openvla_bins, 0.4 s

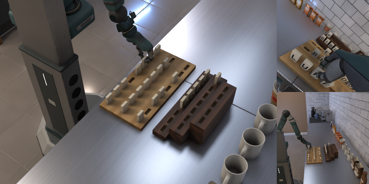R 28 -148 1657, 4 62 78, 81 44 -39, 7, tips 15 36 124, 24 57 126, 7 58 125. Base. Camera 2099, -2 -65 -76

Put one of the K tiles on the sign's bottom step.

141 108 92 128 128 128 0 128 128 128 128 128 128 128 128 128 128 128 128
